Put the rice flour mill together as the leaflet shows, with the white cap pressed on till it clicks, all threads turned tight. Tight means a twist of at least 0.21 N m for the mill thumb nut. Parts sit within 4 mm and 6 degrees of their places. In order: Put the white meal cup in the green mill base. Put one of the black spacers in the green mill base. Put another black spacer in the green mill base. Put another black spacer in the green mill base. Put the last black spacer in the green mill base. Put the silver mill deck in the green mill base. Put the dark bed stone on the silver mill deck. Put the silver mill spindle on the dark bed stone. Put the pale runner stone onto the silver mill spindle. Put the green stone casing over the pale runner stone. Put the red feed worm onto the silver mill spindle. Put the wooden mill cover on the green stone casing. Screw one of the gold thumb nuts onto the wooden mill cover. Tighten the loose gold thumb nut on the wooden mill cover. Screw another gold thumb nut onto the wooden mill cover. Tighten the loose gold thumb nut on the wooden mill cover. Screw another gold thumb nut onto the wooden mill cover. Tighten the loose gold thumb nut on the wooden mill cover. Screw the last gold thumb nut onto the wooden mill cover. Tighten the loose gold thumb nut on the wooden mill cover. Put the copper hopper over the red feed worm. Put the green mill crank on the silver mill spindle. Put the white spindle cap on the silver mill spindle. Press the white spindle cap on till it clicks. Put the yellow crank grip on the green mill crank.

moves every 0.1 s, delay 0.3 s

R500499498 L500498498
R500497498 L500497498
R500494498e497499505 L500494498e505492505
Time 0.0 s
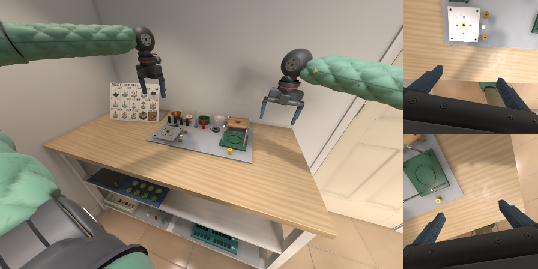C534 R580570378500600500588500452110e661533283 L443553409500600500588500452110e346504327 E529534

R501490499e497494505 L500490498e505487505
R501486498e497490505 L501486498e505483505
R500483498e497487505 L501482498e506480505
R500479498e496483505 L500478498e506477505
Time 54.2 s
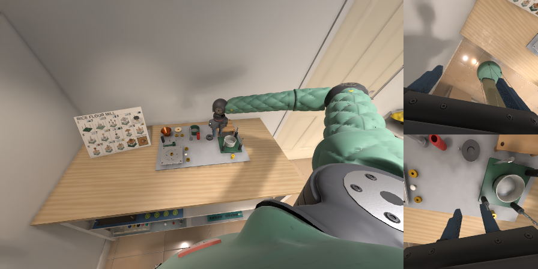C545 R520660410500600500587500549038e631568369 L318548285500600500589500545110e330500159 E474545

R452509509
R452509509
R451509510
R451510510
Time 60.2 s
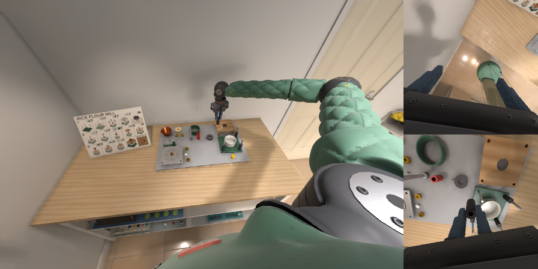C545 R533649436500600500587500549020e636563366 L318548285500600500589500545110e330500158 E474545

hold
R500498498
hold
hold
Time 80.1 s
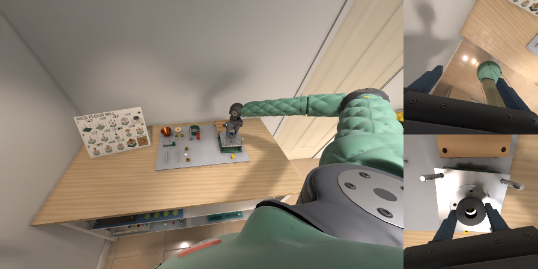C545 R554674422500600500592500538057e649567355 L318548285500600500589500545110e330500158 E474545

hold
R499499499
hold
hold
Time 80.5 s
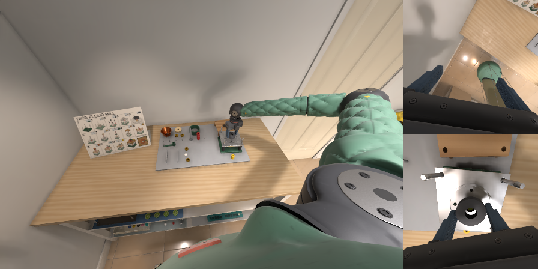C545 R554674422500600500592500538057e649567355 L318548285500600500589500545110e330500158 E474545

hold
R501501499
R501504499
R500506499
R500505499
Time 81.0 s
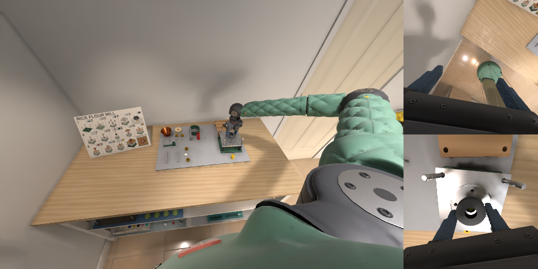C545 R554675422500600500592500538057e648568355 L318548285500600500589500545110e330500158 E474545

R501502499
R501500499
hold
R500498499
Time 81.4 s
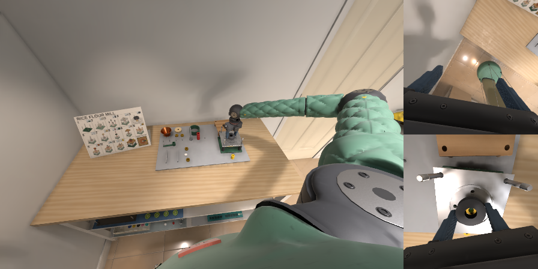C545 R554677422500600500592500538057e648569356 L318548285500600500589500545110e330500158 E474545

hold
R500500499
R500503499e494500506
R501504499
R501503500500500500513
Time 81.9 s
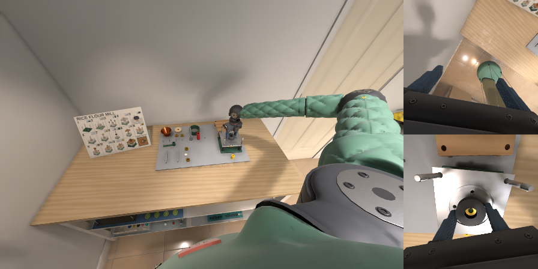C545 R554678422500600500592500538057e648569356 L318548285500600500589500545110e330500158 E474545

hold
hold
hold
R500496499
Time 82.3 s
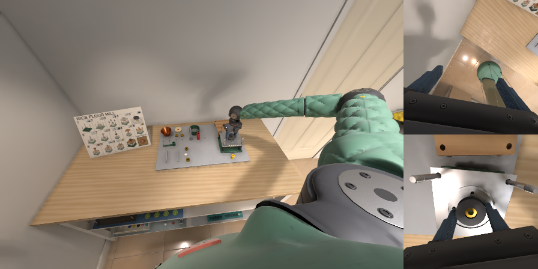C545 R554679422500600500592500538062e647568356 L318548285500600500589500545110e330500158 E474545

R498484499
R493472500500501500460
R478467503501503500500
R463470505500504500500
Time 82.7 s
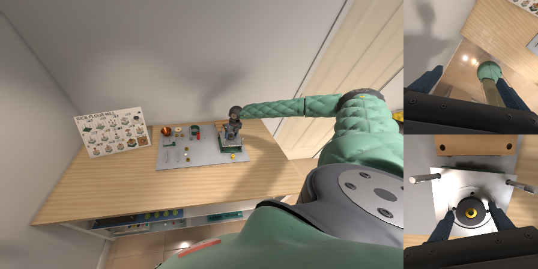C545 R553678422500600500592500538070e647568356 L318548285500600500589500545110e330500158 E474545

R454476507500504500500
R451482509500505500500e465501529
R448487509500505500500e458502532
R450490509500505500500
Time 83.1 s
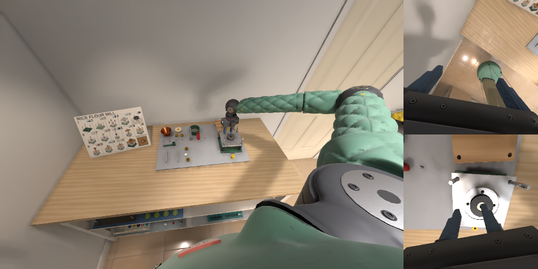C545 R542666424500600500594500534030e641567362 L318548285500600500589500545110e330500159 E474545

R451492508500505500500
R451492507500505501500
R450493508500506501500
R450496509501506500500
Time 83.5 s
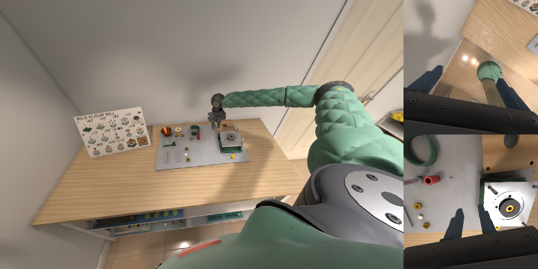C545 R520661428500600500596500527030e625568373 L318548285500600500589500545110e331500158 E474545

R450499509501505500500e448506523
R450500509500505500500e447505521
R457503508500504500500
R467506505500503501500
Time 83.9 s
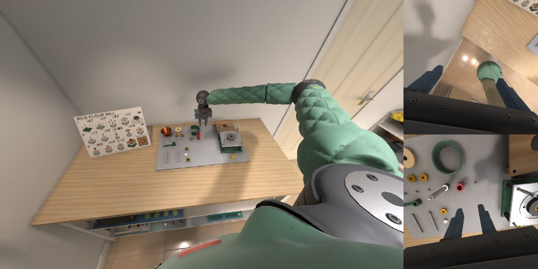C545 R497659432500600500598500518030e606570383 L318548285500600500589500545110e331500158 E474545

R483504502501502501500
hold
R502498499
hold
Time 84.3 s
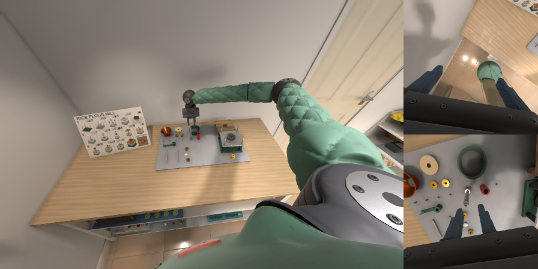C545 R480661435500600500599500512030e593572387 L319548284500600500589500545110e332500157 E474545

hold
hold
R501500500
R502500500
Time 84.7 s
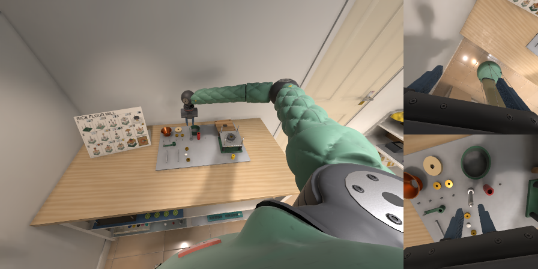C545 R479661435500600501599500512030e593572387 L319548284500600500589500545110e331500157 E474545

hold
hold
hold
hold
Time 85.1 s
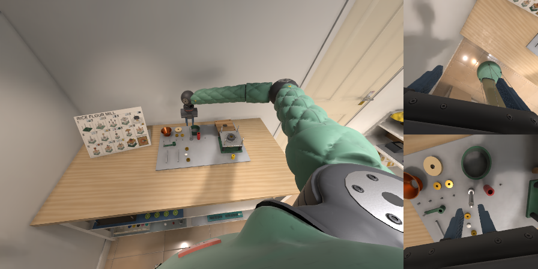C545 R479662435500600501599500512030e593572387 L319548285500600500589500545110e332500157 E474545

R501511500
R501523500
R502529499
R502525500
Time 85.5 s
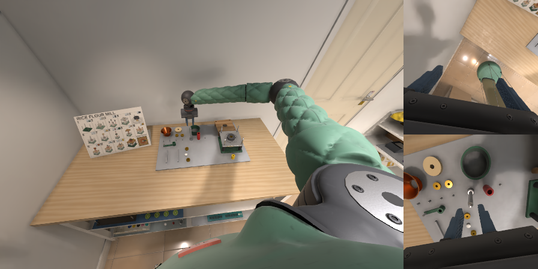C545 R479662435500600501599500512030e592573387 L319548284500600500589500545110e331500157 E474545

R501518499
R501510499500500500500
hold
hold
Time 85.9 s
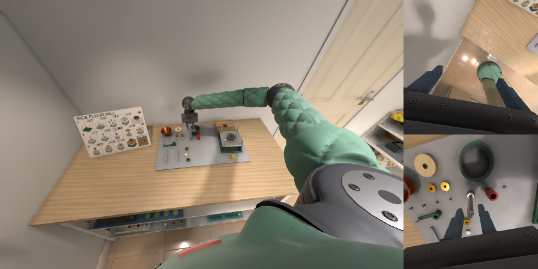C545 R480674435500600500599500512030e591579386 L319548285500600500589500545110e331500157 E474545

R501499500500500500470
hold
hold
hold
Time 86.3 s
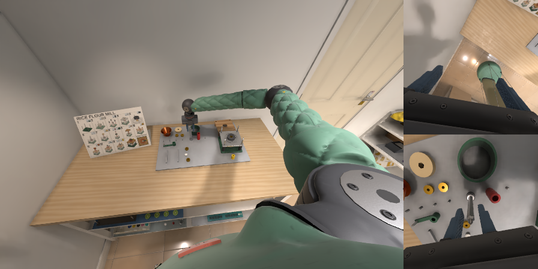C545 R479676435500600500599500512030e590579387 L319548284500600500589500545110e331500157 E474545

R502498499
hold
R502497499
R501491499
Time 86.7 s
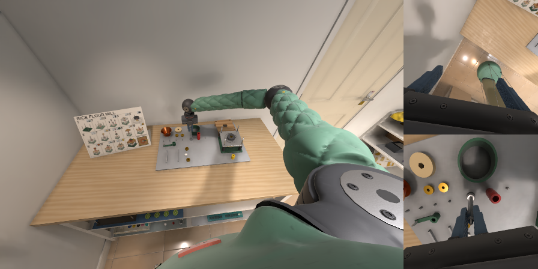C545 R479676435500600500599500512012e590579387 L319548285500600500589500545110e331500157 E474545

R501483499
R502476499
R504471499
R513465497e508486500
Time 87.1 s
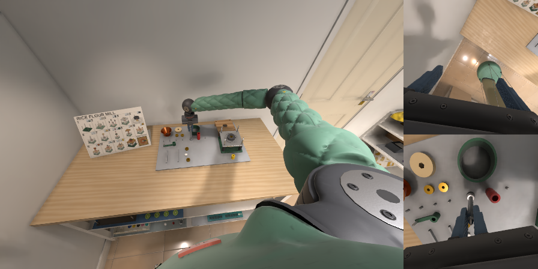C545 R479674435500600500599500512012e591578387 L319548284500600500589500545110e331500157 E474545

R524463496e518483497
R535467494500501501500e527485493
R543474491e533488489
R549480490500501500500
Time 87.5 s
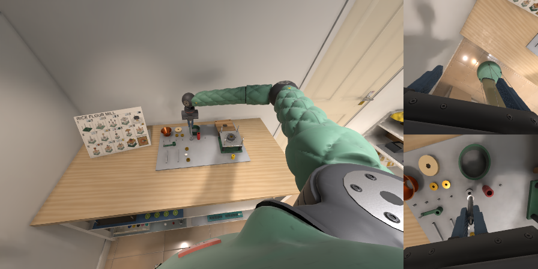C545 R483661434500600500599500512012e598571385 L319548284500600500589500545110e332500157 E474545

R549485490
R549489491499501500500
R549491491
R550494490500501500500
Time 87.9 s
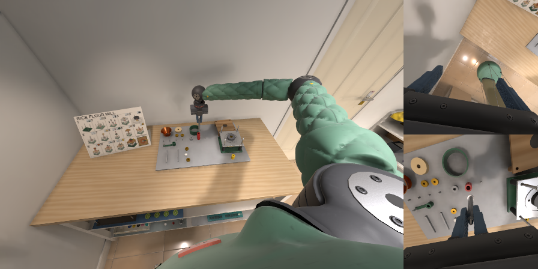C545 R501651431500600501599500511012e617565378 L319548284500600500589500545110e331500157 E474545

R551496490
R551497490500501500500
R550498490e528494478
R551501490500501499500
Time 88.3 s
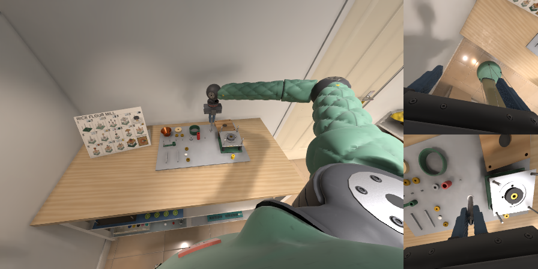C545 R523648427500600501600500510012e635563367 L318548285500600500589500545110e331500158 E474545

R548503490500501500500
R539507492499501500500
R528507494
R514504497
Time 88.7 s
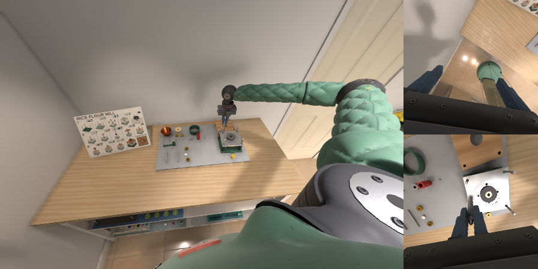C545 R544648424500600501600500508012e649561355 L318548285500600500589500545110e330500158 E474545

hold
hold
hold
hold
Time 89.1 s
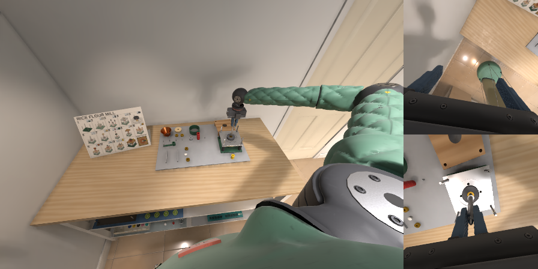C545 R554651422500600500600500508012e653561351 L318548285500600500589500545110e330500159 E474545

hold
R500497498
R500497497
hold
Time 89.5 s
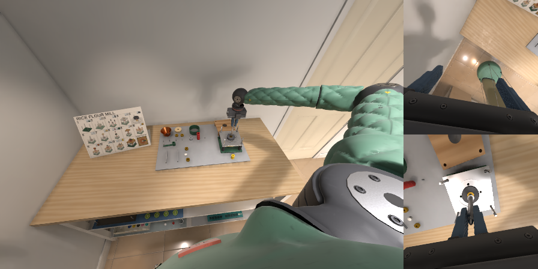C545 R554651422500600500600500508012e653561351 L318548285500600500589500545110e330500158 E474545

hold
hold
R500502500
R500505500
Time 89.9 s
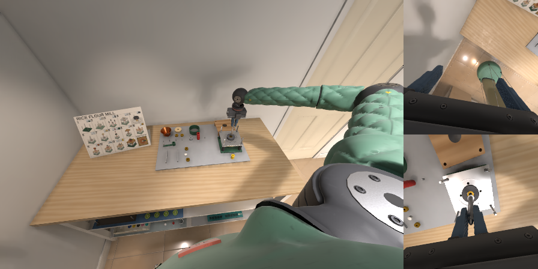C545 R554650422500600500600500508012e653561351 L318548285500600500589500545110e330500158 E474545

R501506500
R501505499
hold
R500499499
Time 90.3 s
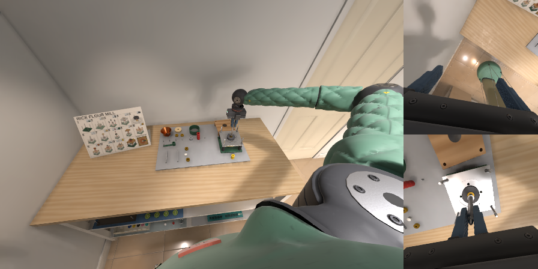C545 R554653422500600500600500508012e653561351 L318548285500600500589500545110e330500158 E474545

hold
hold
R501503499
R501507499
R500507499
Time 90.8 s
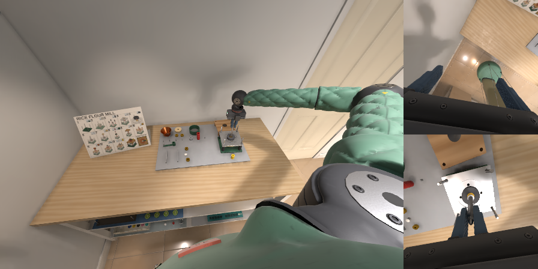C545 R554654422500600500600500508012e653562351 L318548285500600500589500545110e330500158 E474545

R500505499501501500512
hold
R501499499500500500500
hold
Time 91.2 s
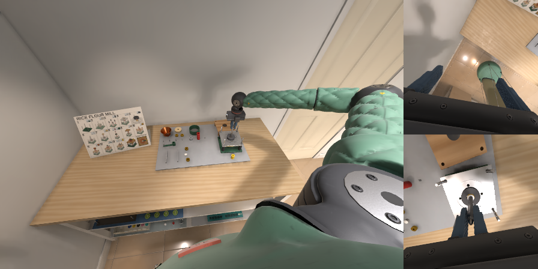C545 R554657422500600500600500507019e652563352 L318548285500600500589500545110e330500158 E474545

R500496499
R500485499
R500473499
R499468499500501500500
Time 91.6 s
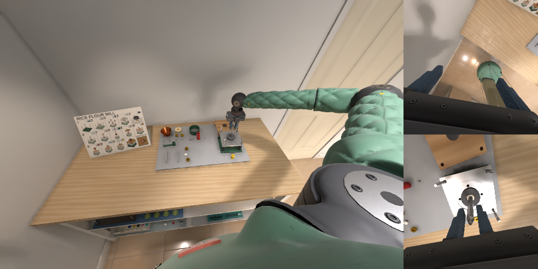C545 R554657422500600500600500507024e652563352 L318548285500600500589500545110e330500158 E474545

R494468500499503500500e495493506
R477480507497513500500e479497522
R460497513494523500540e462504537
R450508516493527501540
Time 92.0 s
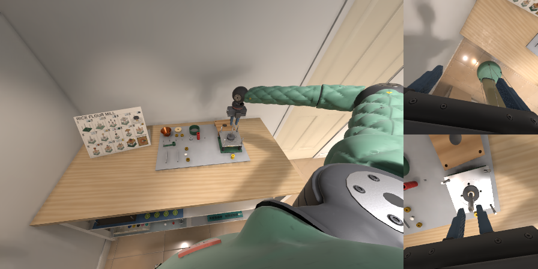C545 R552645422500600500600500505024e653560351 L318548285500600500589500545110e330500158 E474545

R450513517494527502540
R451515516494528502540
R453516514494527503540
R453516514495527504540e458515526
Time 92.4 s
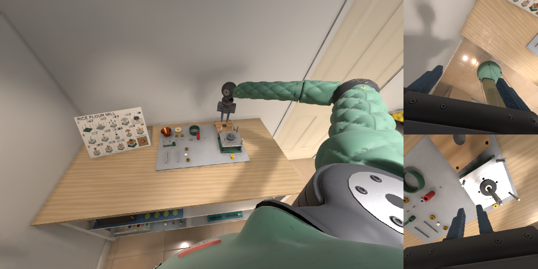C545 R533648429497600491595500467024e637563365 L318549285500600500589500545110e330500159 E474545

R453516515496527505540e458515524
R452517516496527505523e459516521
R452519517497527505500e459518519
R452519518497527506500e459520517
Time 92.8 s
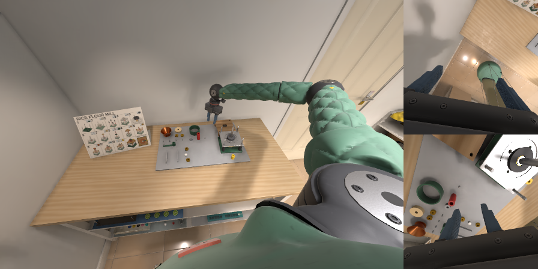C545 R512655436487598485573500432063e621569375 L318548284500600500589500545110e331500157 E474545

R453519518498527506500e461520514
R454519518499526506500e460520513
R452520518499527507500e459519512
R453520518500527507500
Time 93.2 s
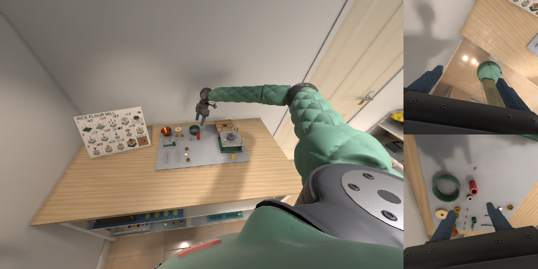C545 R490664443474596488540499408065e606576382 L318548285500600500589500545110e331500157 E474545

R454519519501527507500
R454520520501527507500
R456520520502526507500
R460518518502523506500
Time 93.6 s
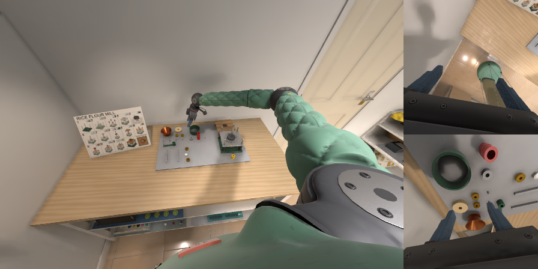C545 R469673452462593499500499400065e591582385 L318548284500600500589500545110e331500157 E474545

R469514515502519505500
R482508508502511503500
R497501502
hold
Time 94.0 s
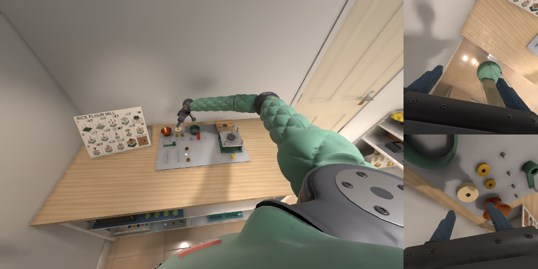C545 R451681459457589515466499406065e577589387 L319548284500600500589500545110e332500157 E474545

hold
hold
hold
R501500500
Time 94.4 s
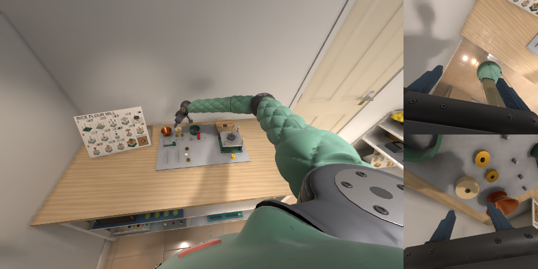C545 R450682460456588517463500407065e576589387 L319548284500600500589500545110e332500157 E474545

hold
R502499500
hold
hold
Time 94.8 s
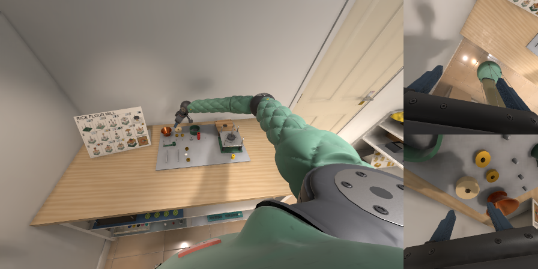C545 R450682460456588517464500407065e575589387 L319548284500600500589500545110e332500157 E474545

hold
R501513499500502500500
R501528499
R501533499501502500500
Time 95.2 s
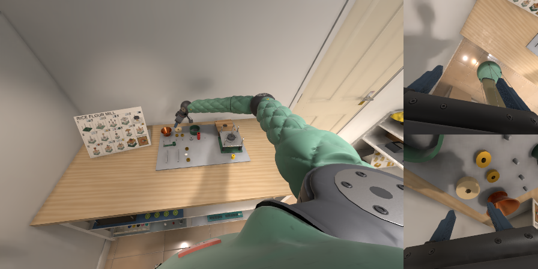C545 R450682460456588517464500407065e575589387 L319548284500600500589500545110e332500157 E474545

R502529500
R502520499
R501510499
hold
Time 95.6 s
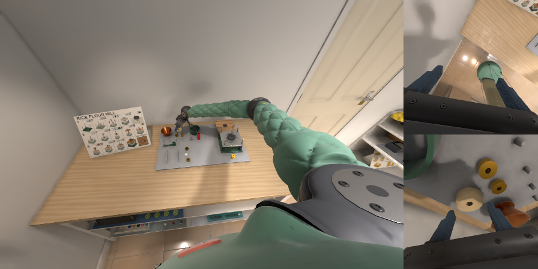C545 R450695460457588519461500408065e572596386 L319548284500600500589500545110e332500157 E474545

hold
R502498499500500500460
R502499499500500500460
R501499499500500500460
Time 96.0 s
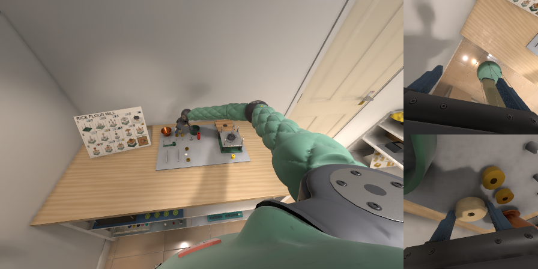C545 R450698460457588519461501408065e571598385 L319548284500600500589500545110e332500157 E474545

R501498499500500500490
R501497499500500500490
R502489499500500500490
R505479498e500491503
R516468494500498500500e514484503
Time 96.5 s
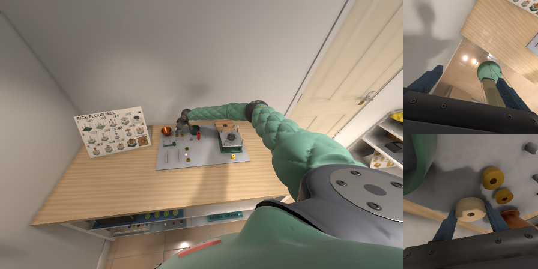C545 R450698460457588519461500408057e571598385 L319548284500600500589500545110e332500157 E474545

R528462488500496500500e530482500
R537462486500496501500e538483497
R542466484499495501500e539484495
R544469483499494500500
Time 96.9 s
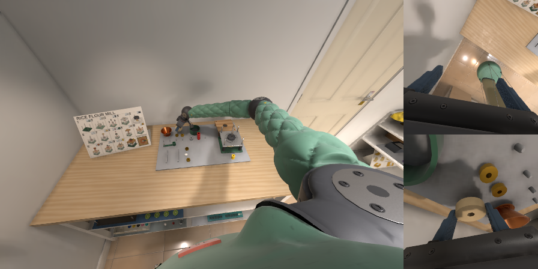C545 R454689458457588518463501407057e582590386 L319548284500600500589500545110e332500157 E474545

R544472483500494500500
R545472483500494500500
R547472482499493500500
R548473481499493500500
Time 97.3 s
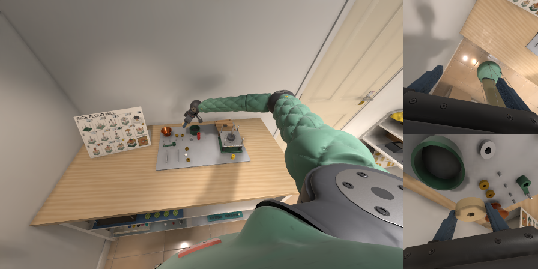C545 R471674452455588515470501405057e602581382 L319548284500600500589500545110e331500157 E474545

R548475481500494500500
R548476481500494500500
R549477481499493500500
R549477481499493500500
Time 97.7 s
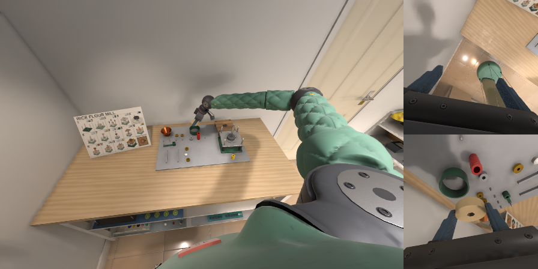C545 R491663444454588511479501402057e622575374 L318548284500600500589500545110e331500157 E474545

R549479481500494500500e533485477
R550479481500494500500
R549479481500493500500
R550481480499493500500
